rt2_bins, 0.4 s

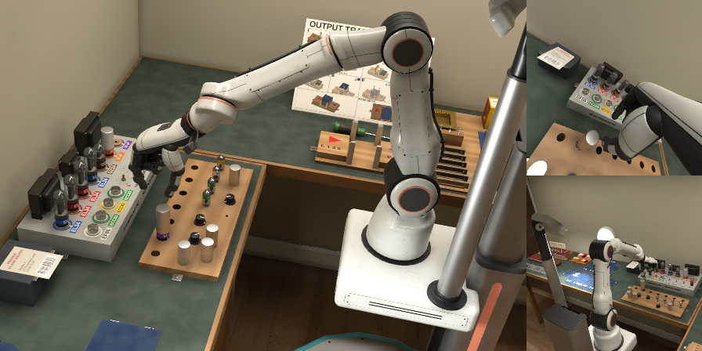R 652 69 148, 2 0 -100, 99 -14 2, 27, tips 22 33 176, 22 100 178, 9 62 105, -14 57 93, -31 56 84. Base. Camera 232 1339 1152, 10 -81 -58, -98 -19 9

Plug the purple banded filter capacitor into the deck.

0 106 149 109 129 128 108 205 128 128 128 128 128 128 128 128 128 128 128 128 128 128 128 128 128 128
